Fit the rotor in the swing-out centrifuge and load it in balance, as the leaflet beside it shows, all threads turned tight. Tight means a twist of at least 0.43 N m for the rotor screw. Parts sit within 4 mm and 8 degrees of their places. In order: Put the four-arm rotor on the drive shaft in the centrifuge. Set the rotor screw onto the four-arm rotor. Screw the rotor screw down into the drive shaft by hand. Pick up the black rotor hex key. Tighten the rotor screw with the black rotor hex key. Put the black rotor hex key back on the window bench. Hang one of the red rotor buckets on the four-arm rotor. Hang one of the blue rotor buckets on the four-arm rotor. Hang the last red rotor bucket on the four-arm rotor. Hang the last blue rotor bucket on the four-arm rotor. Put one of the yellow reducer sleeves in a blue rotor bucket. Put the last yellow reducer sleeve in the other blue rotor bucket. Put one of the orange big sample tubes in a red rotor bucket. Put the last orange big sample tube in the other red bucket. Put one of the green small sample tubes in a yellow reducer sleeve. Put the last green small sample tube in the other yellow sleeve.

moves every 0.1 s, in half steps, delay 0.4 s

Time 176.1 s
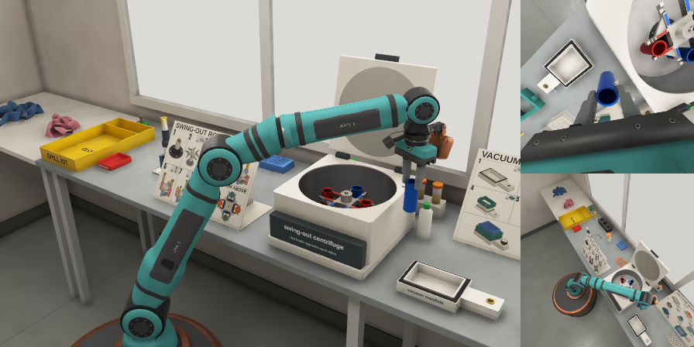C526 R596668585500600500454500589037

R338530564500518500500
R355548557502516501500
R380560547502514501500
R416568532
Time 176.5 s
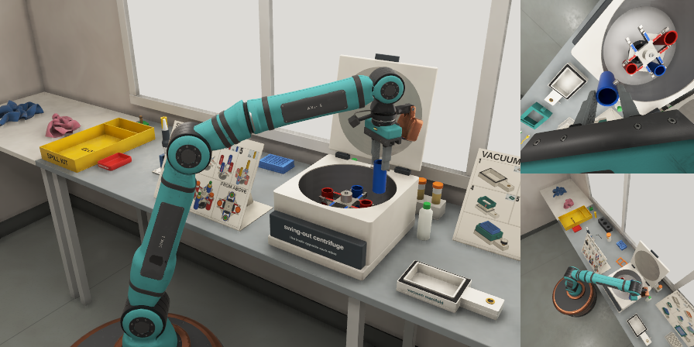C526 R576661593500600500462500593037

R448572520
R472568511
R486558504
R493538502
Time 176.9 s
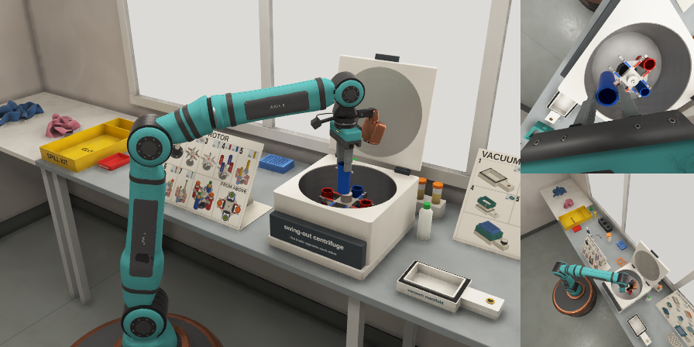C526 R551668603500600500472500596037

R496520501
hold
hold
hold
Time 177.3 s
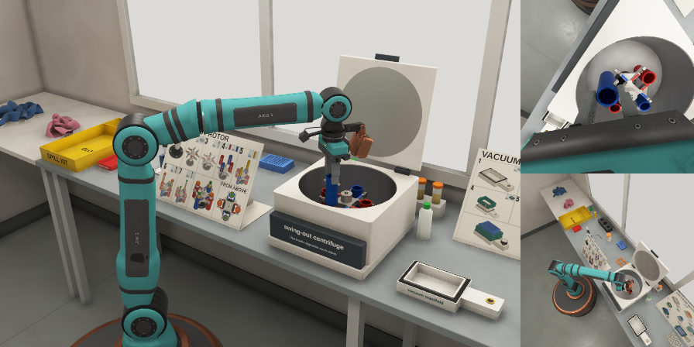C526 R547678605500600501473499596037

hold
hold
R496510499500504500500
R498524501500506500500
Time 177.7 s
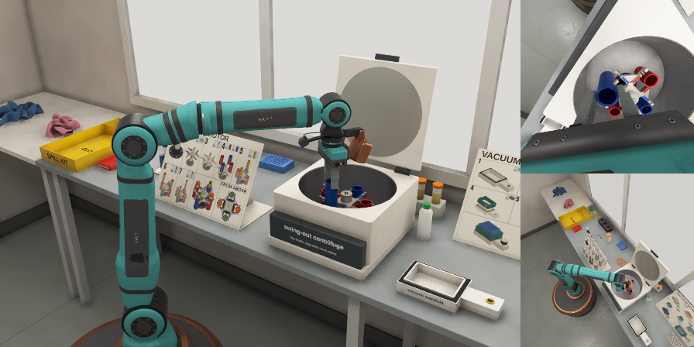C526 R547681605500600501473499596037

R500544506
R507556512
R513566520
R516570525
R515570522
R511568515
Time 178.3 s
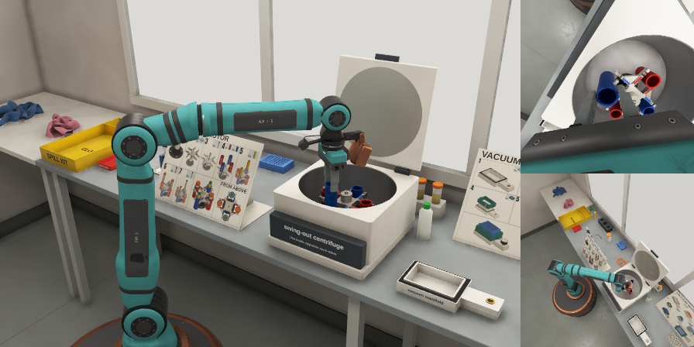C526 R547685605500600501475499597037

R504556507
R501544502
R498526501
hold
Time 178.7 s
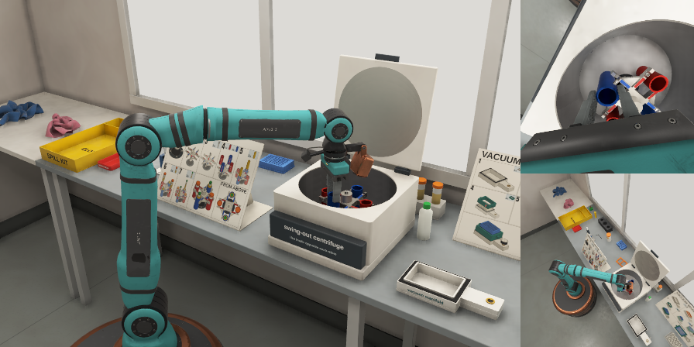C526 R550696608500600500476500597037

hold
hold
R498498500
hold
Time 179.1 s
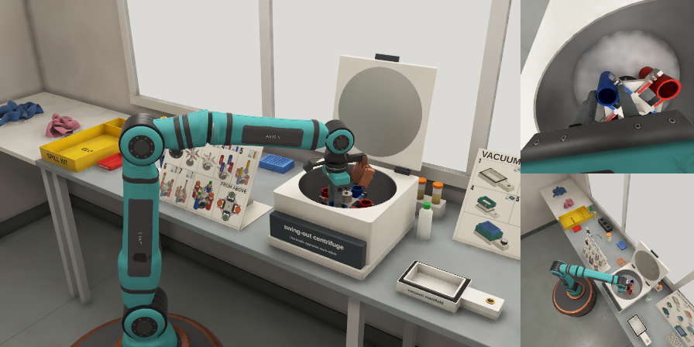C526 R551704609500600501476499597037

R498498500500500500513
hold
hold
hold
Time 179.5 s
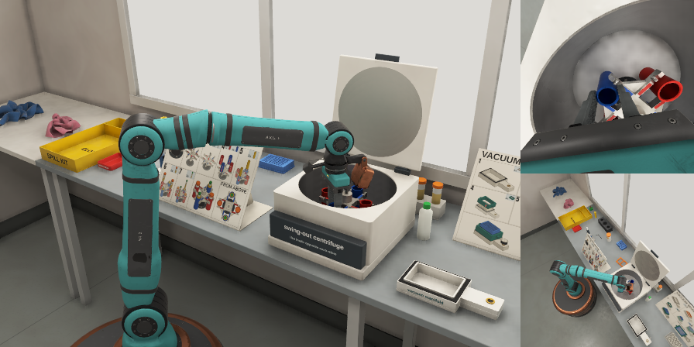C526 R550704609500600501476499597037

R498494500
R498474500
R498450501500498500500
R490424514500488500500
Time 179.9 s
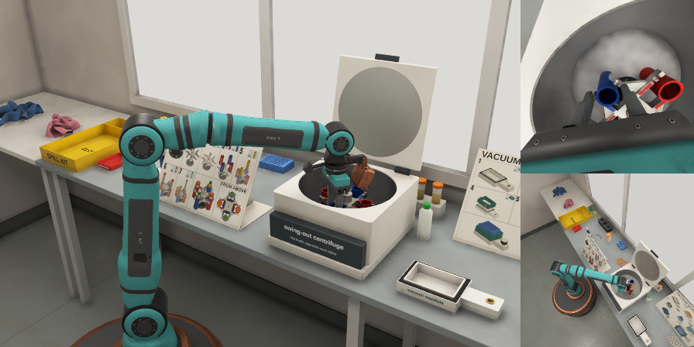C526 R551704609500600501476499597050

R482406531500474500500
R468400564500460500500
R456400595500448500500
R445410627500440500500
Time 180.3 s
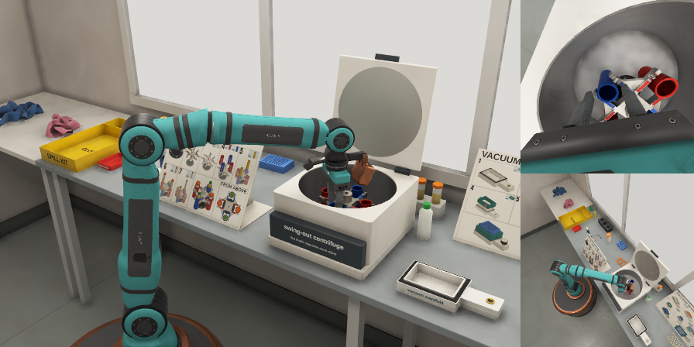C526 R550699609500600501474499597050

R438422648500434500500
R436438661500430500500
R436450669500428500500
R441460675502428501500
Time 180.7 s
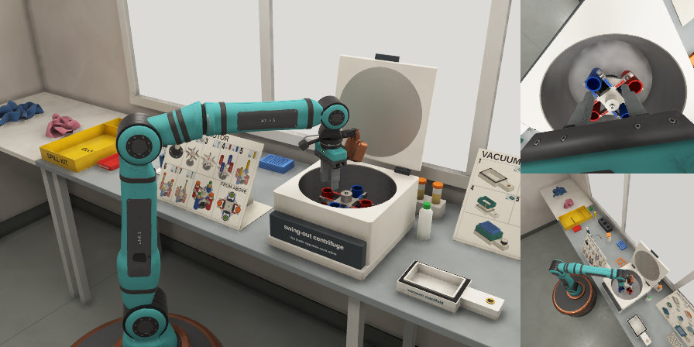C526 R545684622500600500451500587050

R443468678501426501500
R449476681501424502500
R456484683501422502500
R464492686501418502500
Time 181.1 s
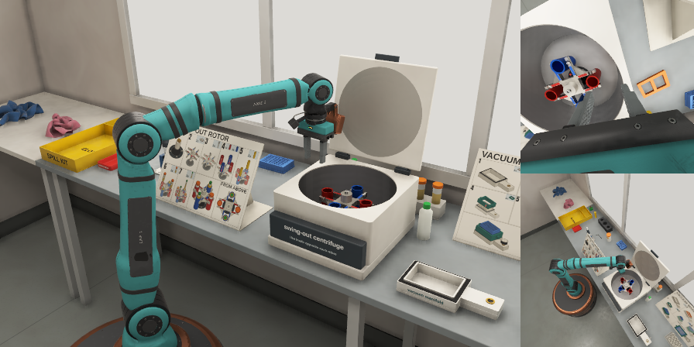C526 R536675647500600499423500563050

R476500688500416500500
R492510689502412499500
R509520685502408500500
R532530673502408500500
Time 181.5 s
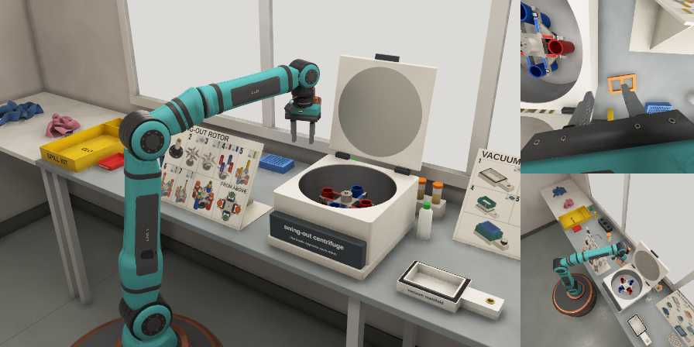C526 R530672671500600499405500532050

R555540657502412500500
R581552628502426500500
R603562599502444501500
R622572561502466501500
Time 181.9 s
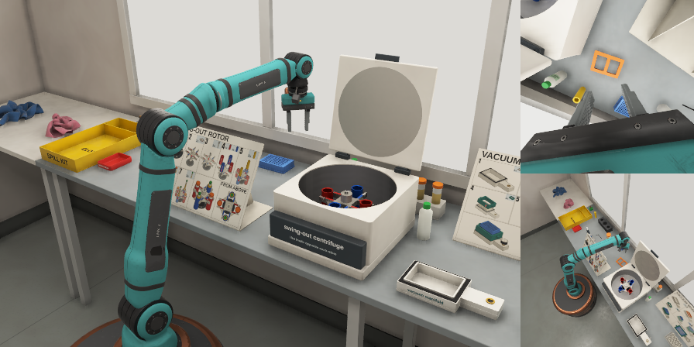C526 R529674700500600499401500485050

R629580531
R615582508502494501500
R593580494
R557572490
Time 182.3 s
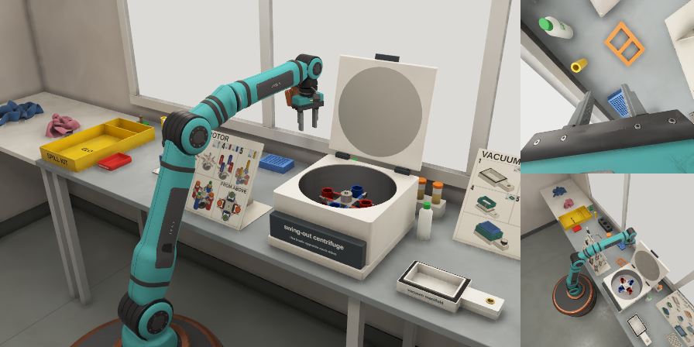C526 R544683721500600499415500447050

R530560491
R512540496
hold
hold
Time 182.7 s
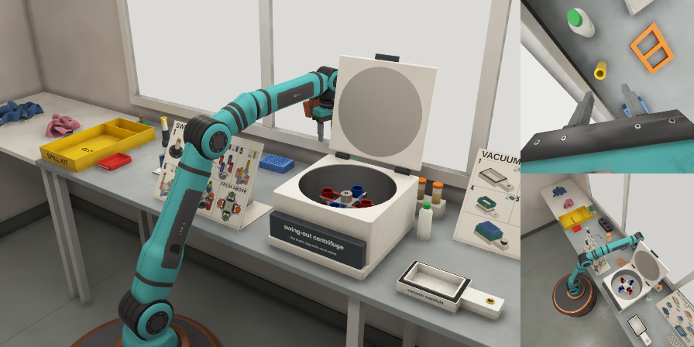C526 R560696722499600500417499445050

hold
hold
hold
hold
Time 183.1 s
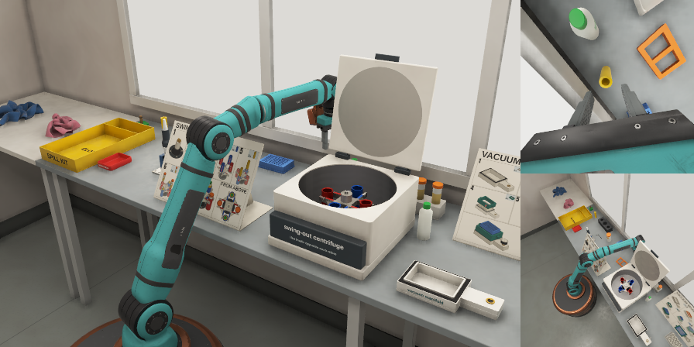C526 R562701722500600500417500445050

hold
R499498497
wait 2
R501514496500500500495
R502528497
R503546495
R504552498
R502550497
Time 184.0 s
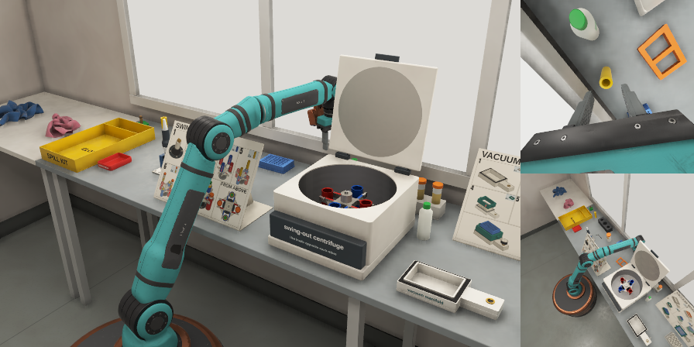C526 R562702722500600500417500445050

R501542498
R498526499
hold
hold
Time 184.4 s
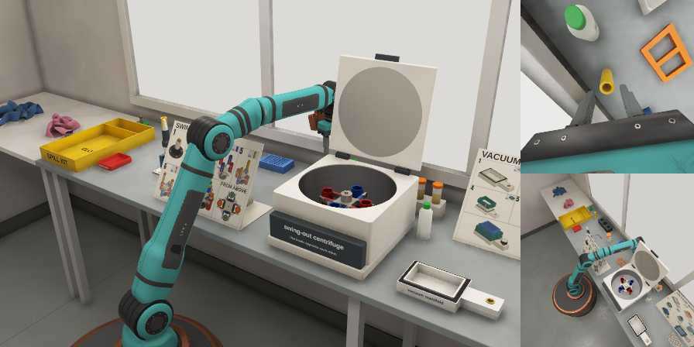C526 R563708721500600500417500445045

hold
hold
R498498499500500500460
R498498499500500500460
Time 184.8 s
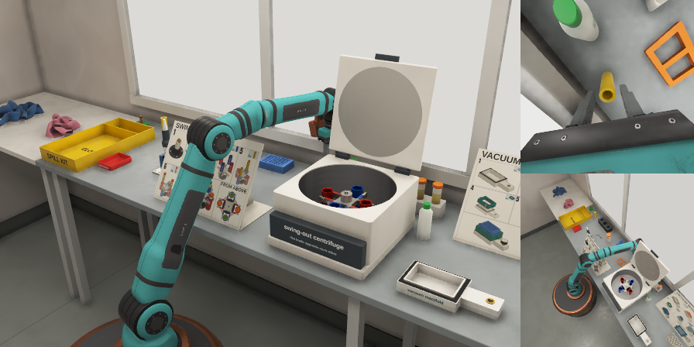C526 R563713721500600500417500445045

R498498499500500500467
hold
hold
hold
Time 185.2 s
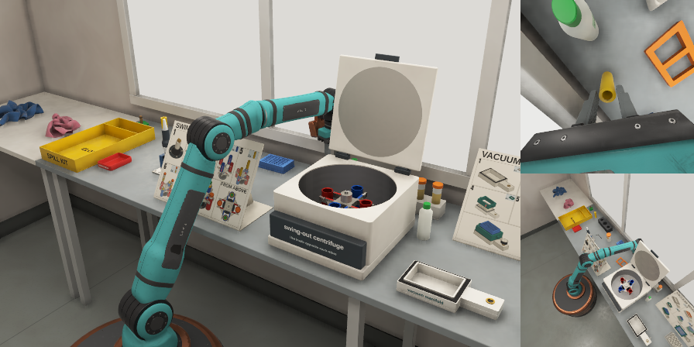C526 R563713721500600500417500445028

R498476499
R496452499
R483420503501504498500
R466398508501508498500
R440380511500514500500
R416370508500520500500
R400370490500526500500
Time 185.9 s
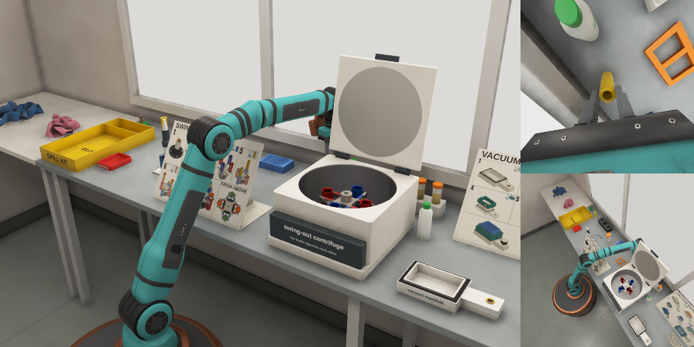C526 R563710721500600500417500445028

R393372469500530500500
R399382438500532500500
R413392408500532500500
R430408379499532502500
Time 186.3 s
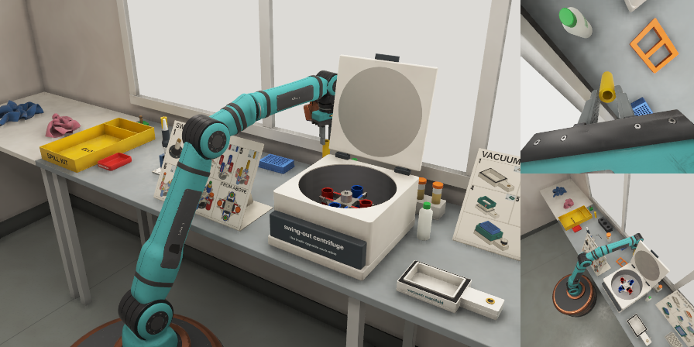C526 R554692723500600500413500451028

R449418357500530500500
R468432340499528502500
R483442331500526500500
R497454326500522500500
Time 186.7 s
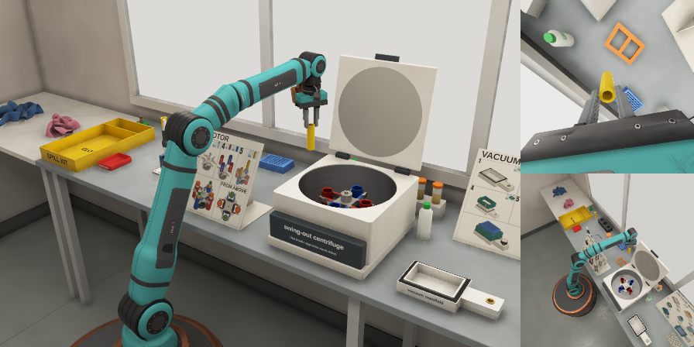C526 R540676715500600500406500465028

R506462324500520500500
R515470322498516500500
R522476321498514500500
R530484322498512500500
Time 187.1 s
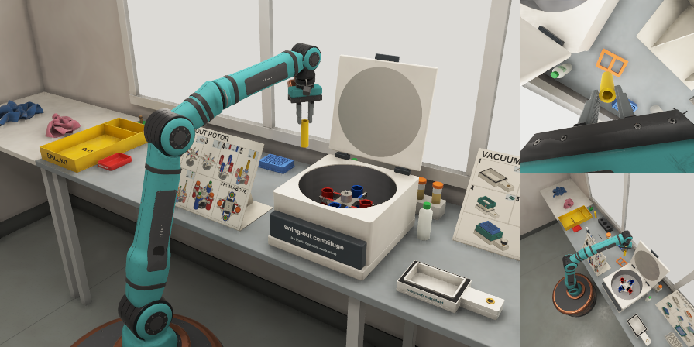C526 R534665692500600501402500480028

R535488323498510500500
R540496323
R543502323
R545510329
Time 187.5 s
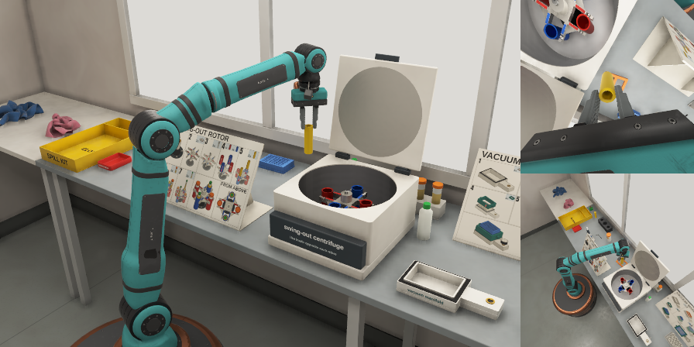C526 R536659662500600501400500490028

R546520338
R540530360
R535540386
R525552421
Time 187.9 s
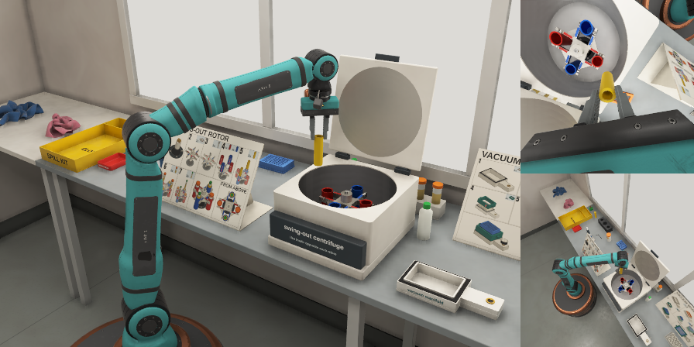C526 R543659634499600501400499494028

R515560451
R507560476
R501556490
R498538496
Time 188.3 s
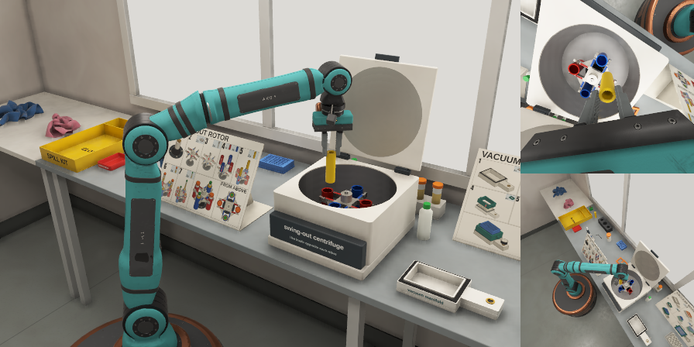C526 R548663615499600501400499494028

hold
hold
hold
hold
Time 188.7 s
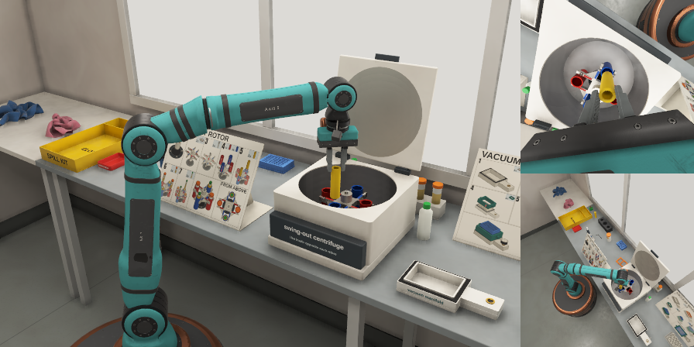C526 R551674609499600500400499494028

R498504500
R498512500
R498518500
R498520500
R498522500
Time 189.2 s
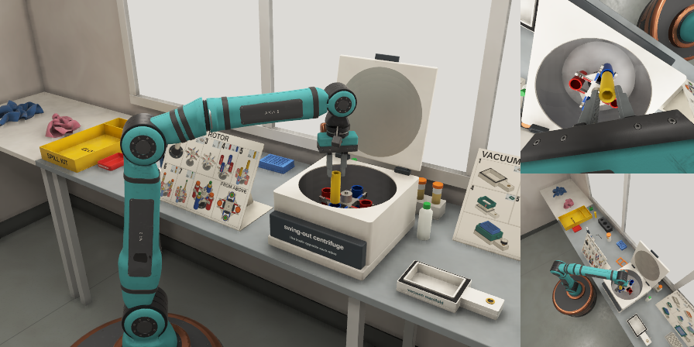C526 R551675609500600500400500494028

R496528500502500500500
R498540500
R498552500
R498564500
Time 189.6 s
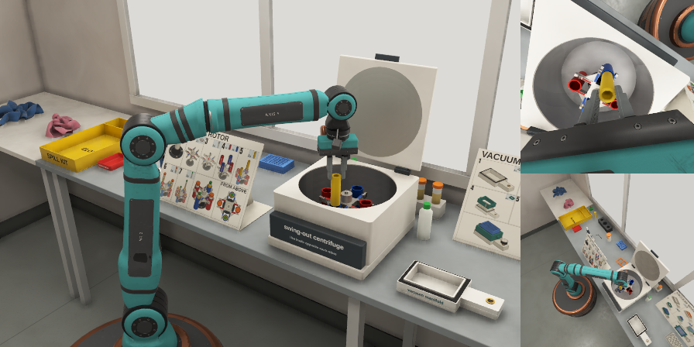C526 R551678609500600500400500494028

R496570500
R496568498
R498564498
R498552498
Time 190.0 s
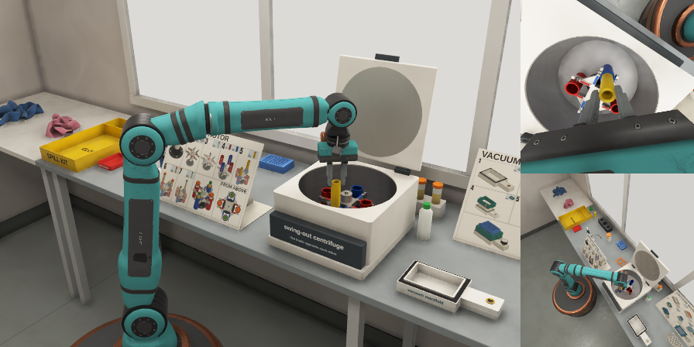C526 R551684609499600501400499494028

R498540500
R498524500
hold
hold
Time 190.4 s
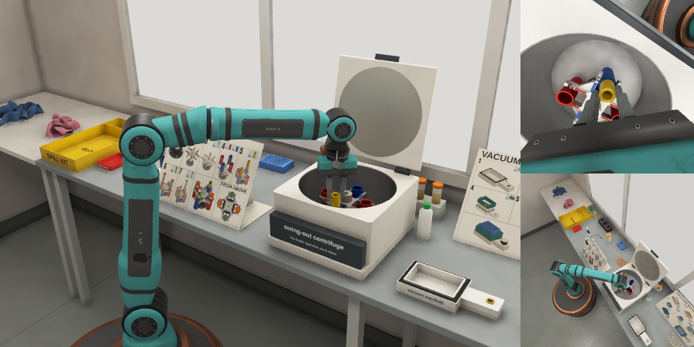C526 R551696608499600501400499494028

hold
R496500500500500500517
hold
hold
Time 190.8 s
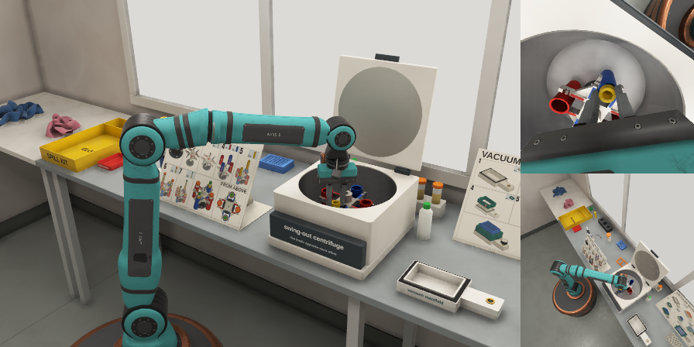C526 R551700608499600501400499494028

R498496500
R498492500
R498474502
R496454506
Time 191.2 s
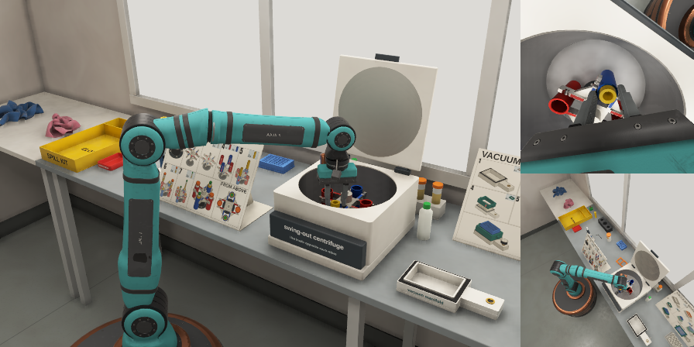C526 R551701608499600501400499494045

R489436521504500500500
R477428543508500500500
R461430576510500501500
R443434607512500499500
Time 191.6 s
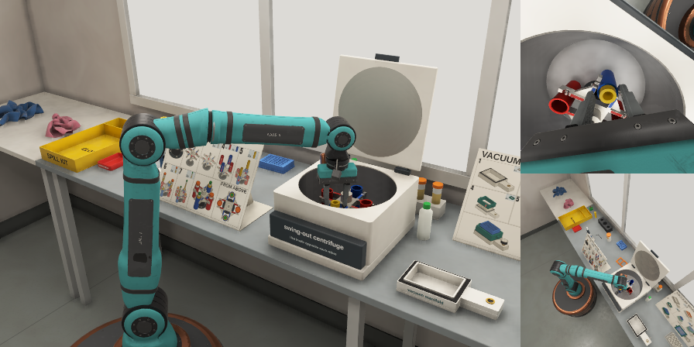C526 R551700608499600501400499494045

R428444634514502501500
R415454651514502501500
R407464659516502501500
R401470663514502501500
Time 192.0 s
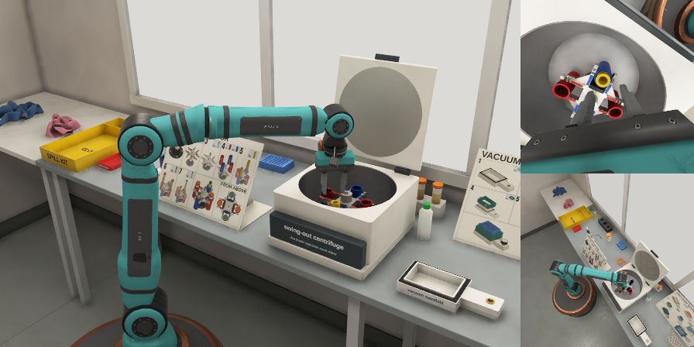C526 R549690614499600504400499494045

R397476663514502501500
R394480663514504501500
R392484661514504501500
R389486660514504501500
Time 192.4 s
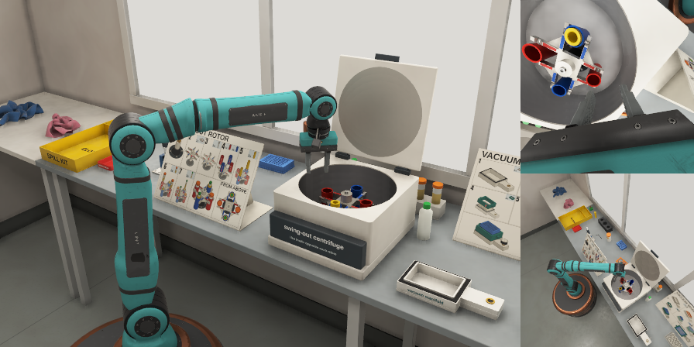C526 R536682639499599511400500495045

R388490658514504500500
R387492659514502500500
R386494657514502502500
R385494656514504502500
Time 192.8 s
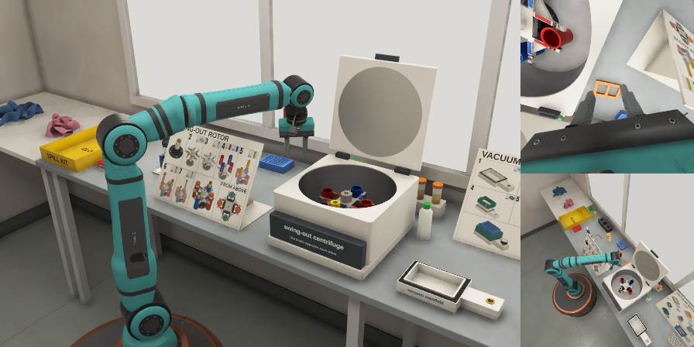C526 R520679664500598517400500497045

R383496654512504502500
R382498652512504500500
R381500653512504500500
R380500652512504500500
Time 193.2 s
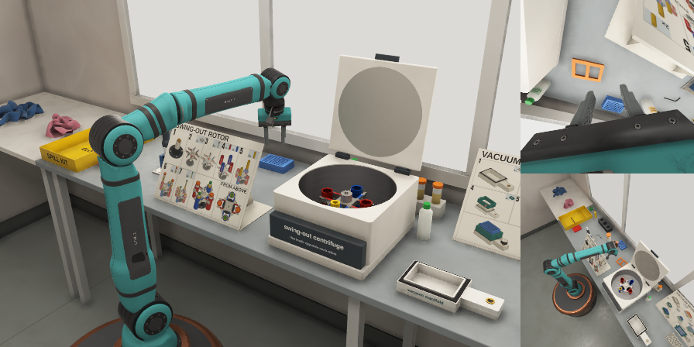C526 R503678688500597524400500498045

R379500651512504502500
R380502651512502502500
R378504648512502500500
R377506648512502500500
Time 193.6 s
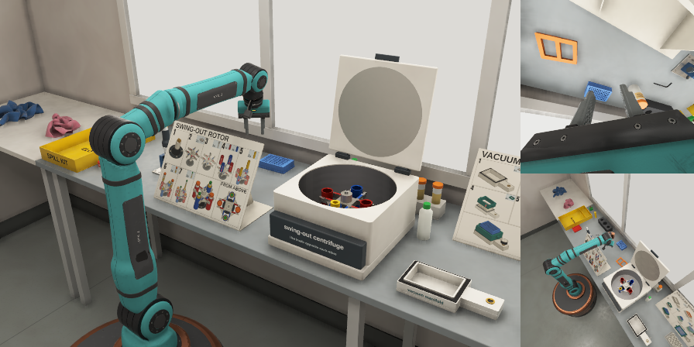C526 R485678712501596529400500501045

R377506647512504500500
R376506647512504502500
R376508646512504502500
R373508645512504502500
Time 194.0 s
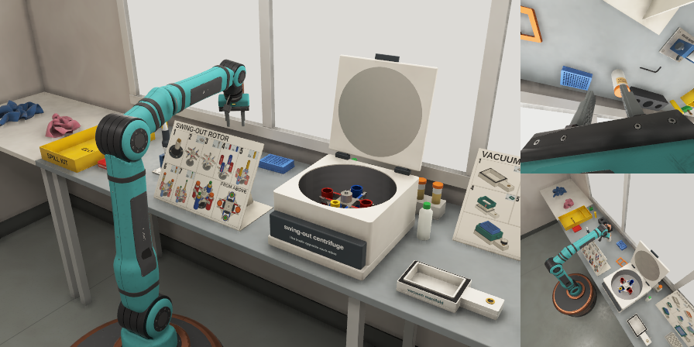C526 R467679735501594534400500502045

R374510644512504499500
R373512642512504499500
R374512643512502499500
R375514644512502499500
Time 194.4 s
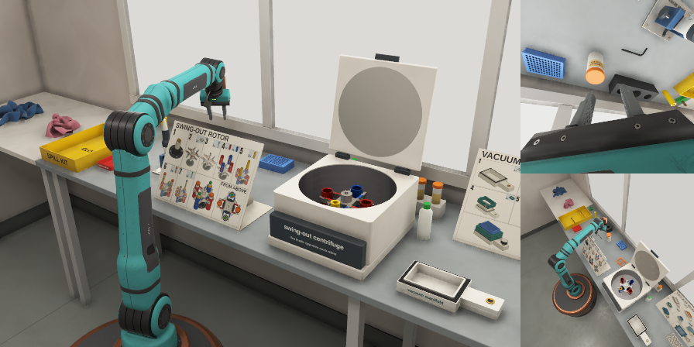C526 R450679755502592538400500504045

R373518642512502501500
R373520643512504501500
R374522641512504501500
R374522642512504499500
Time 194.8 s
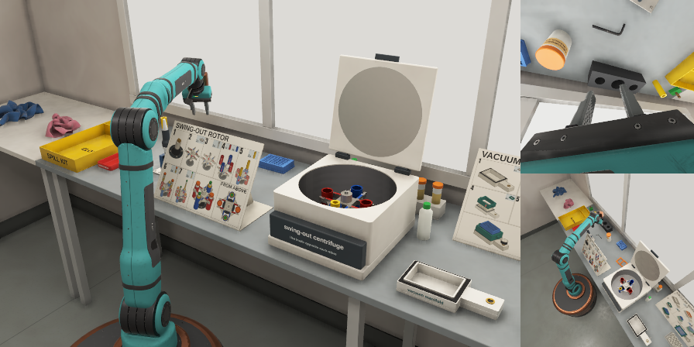C526 R431681777503590543400500506045

R375526641512504499500
R378530639512504499500
R382538638512502499500
R391546634512502499500
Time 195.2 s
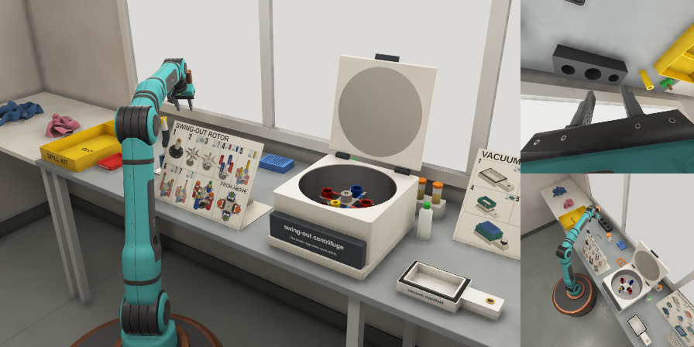C526 R409685802504587549400500508045

R408552622512502501500
R431556606512502501500
R457554581
R478546557
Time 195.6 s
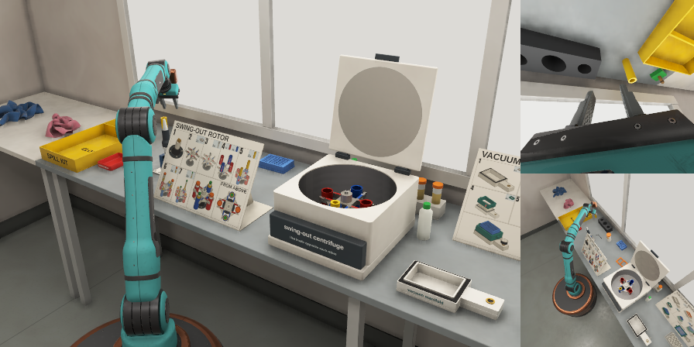C526 R391690824506584553401500510045

R494532533504500500500
hold
hold
hold
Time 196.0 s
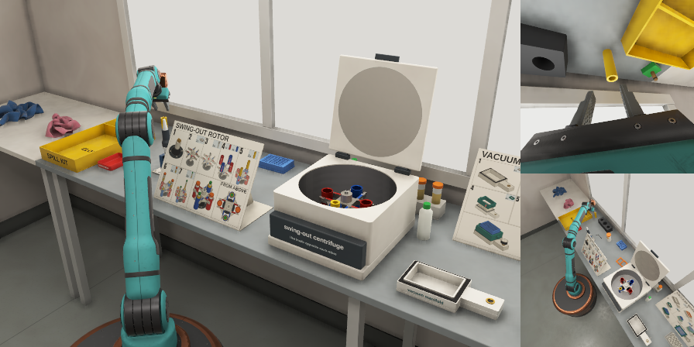C526 R380698840507582557401500511045

hold
hold
hold
R502496496
